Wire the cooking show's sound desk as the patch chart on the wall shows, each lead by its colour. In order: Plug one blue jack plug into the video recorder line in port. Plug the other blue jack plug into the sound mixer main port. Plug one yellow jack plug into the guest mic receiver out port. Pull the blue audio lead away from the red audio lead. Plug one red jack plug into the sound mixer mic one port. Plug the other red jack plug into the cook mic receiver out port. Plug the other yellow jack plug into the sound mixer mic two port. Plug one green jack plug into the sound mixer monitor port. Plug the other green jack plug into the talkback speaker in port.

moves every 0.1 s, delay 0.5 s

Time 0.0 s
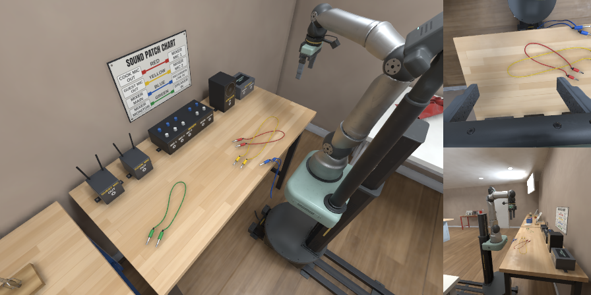C548 R593632481500600500437500423110e627577398

hold
B495500500
B482500500
B467500501
B455500501
B450499501
B453499500
B463500500
B478500500
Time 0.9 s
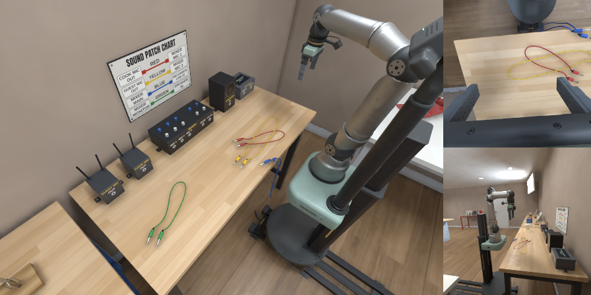C548 R597632478500600500437500422110e630577396

hold
hold
hold
hold
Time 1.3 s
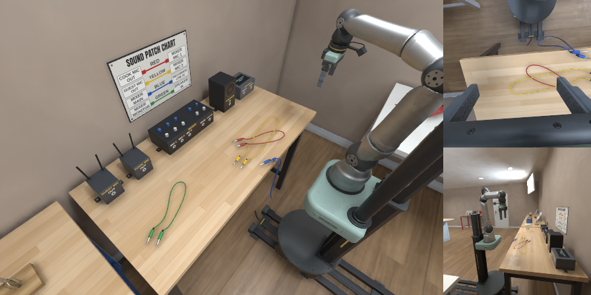C548 R615632464500600500437500422110e649577380

hold
hold
R496506498500497502497
R492513496500493504491
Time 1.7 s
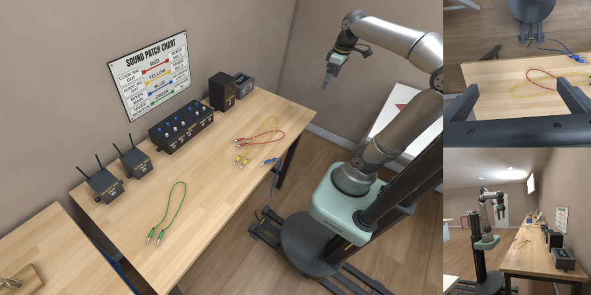C548 R616632463500600500437500422110e650577379

R488519493499489506500
R485523491499486508494
R484525491499485509500
R484526490499485509494
R484526490499485509500
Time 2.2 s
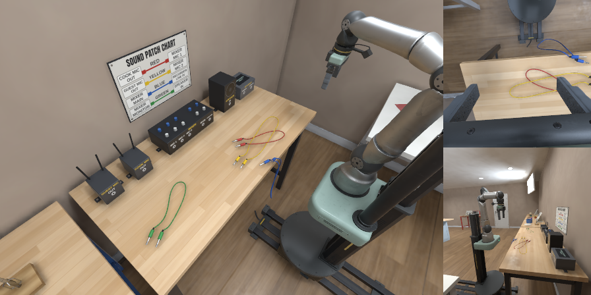C548 R615634462498600500440499420101e651577379

R484526490500486509494
R484526491500486509500
R484526490499485509495
R484525490499485509500
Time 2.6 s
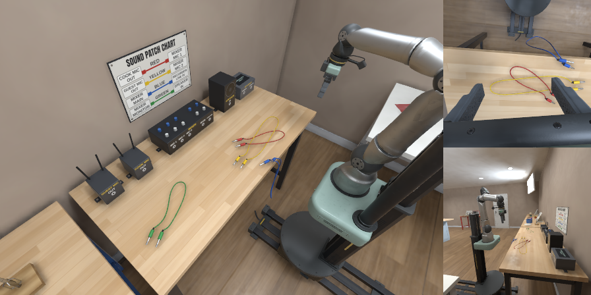C548 R609643459488599497456492411095e652577378

R484525490499485508494
R484526490499485508500
R484526490499485509494
R485525490499485509500
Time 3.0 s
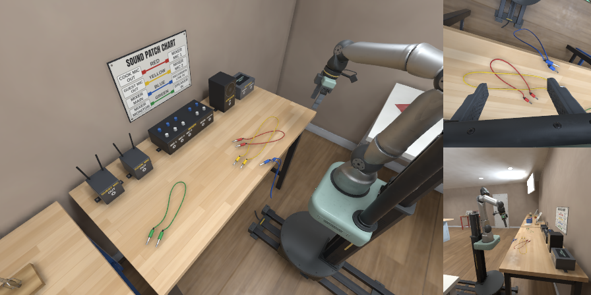C548 R602655454476597492479487403083e653577379

R485525490499486509494
R485525489499486509500
R485525489500485509494
R485525489500485509500
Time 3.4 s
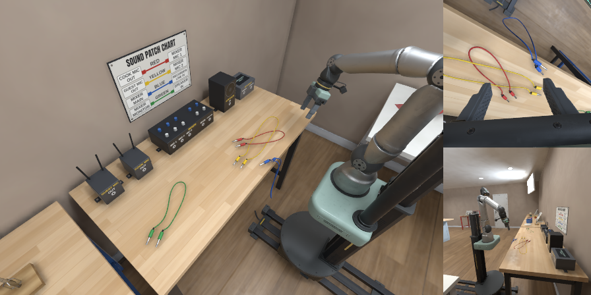C548 R594668449466592482507483402066e650576387

R486526490499485508494
R486526490499485508500
R485525490499485509494
R486525489499485509500
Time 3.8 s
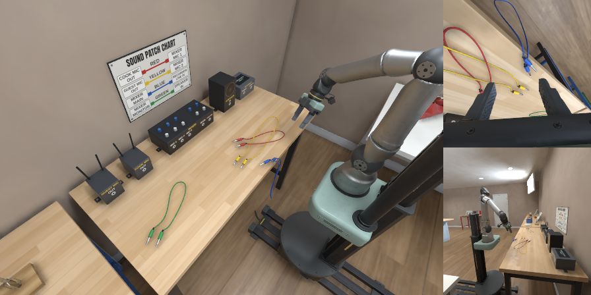C548 R587679444459586471532484406054e643576396

R486525489499485509495
R486525490500486509500
R487523490500487508497
R491518492499489506500
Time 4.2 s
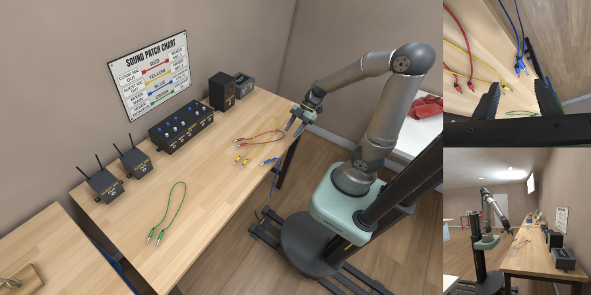C548 R581690440456581461552488415048e635578405

R494512495499492504500
R497506497
R499502499500500501500
R500500500
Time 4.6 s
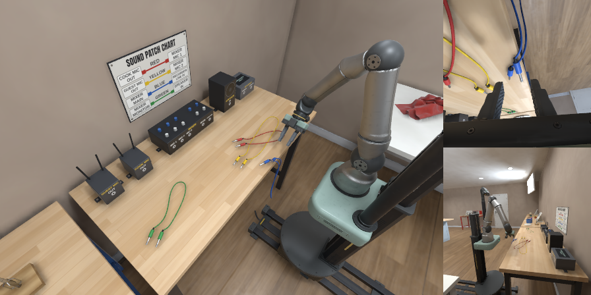C548 R574702435456574449573496431034e621584421

hold
hold
hold
R496507494500499501496
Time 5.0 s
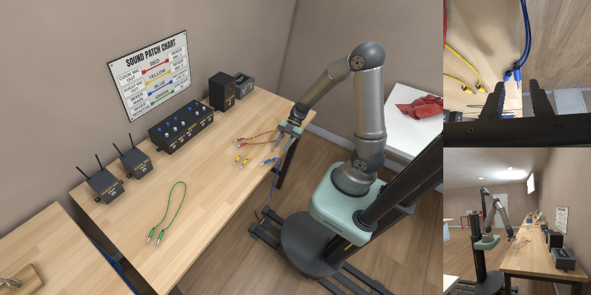C548 R572707433457571444579499439034e617587425

R491515488499499501494
R489518487
R490516487
R492513489500500501500
R493510492
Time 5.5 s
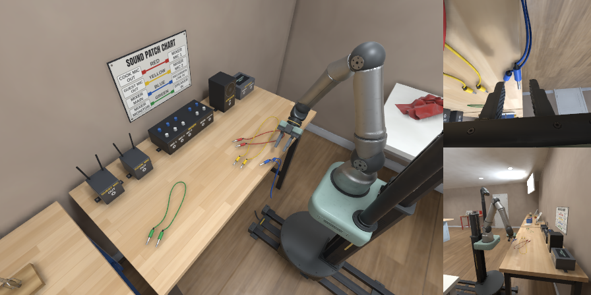C548 R572707433456570444579500438034e618587425

R496506496
hold
hold
R501500500500500500472
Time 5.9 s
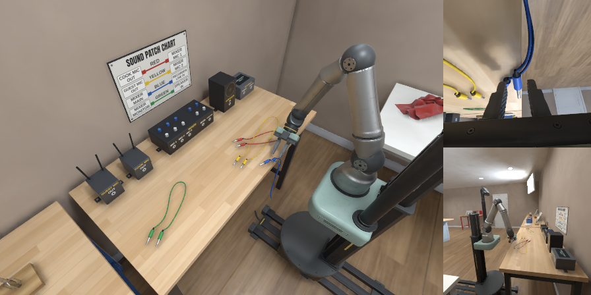C548 R567714426456569443579500439028e611591430

hold
R500500500
hold
hold
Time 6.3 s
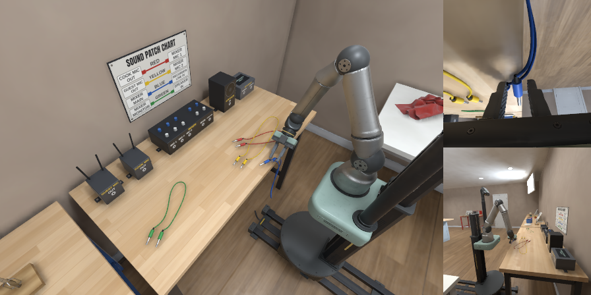C548 R566717425456569443579500439028e610592431

hold
hold
hold
R500499500
R500492501
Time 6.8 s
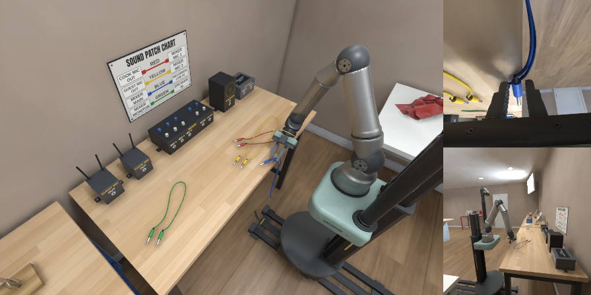C548 R566717425456569443579500439013e610592431

R500484502
R499479505
R499478509
R499481511
R499485509
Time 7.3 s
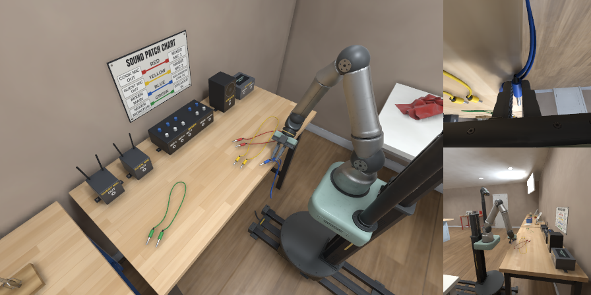C548 R566716425456569443579500439012e611591430

R499492505
hold
R500500500
hold
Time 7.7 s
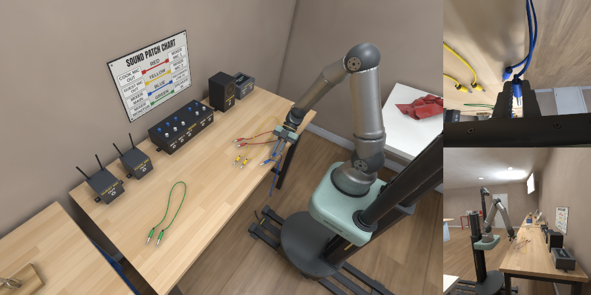C548 R566707428456569443579501439012e616587424

hold
hold
hold
hold
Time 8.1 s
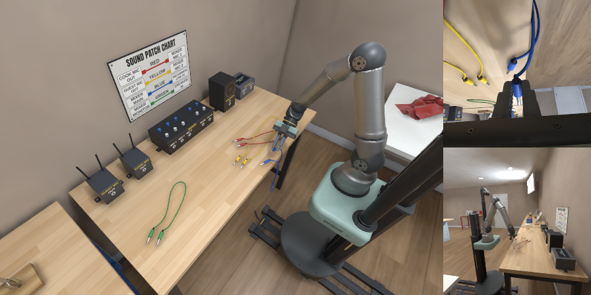C548 R565704430456569443579500439012e617586423

hold
hold
hold
hold
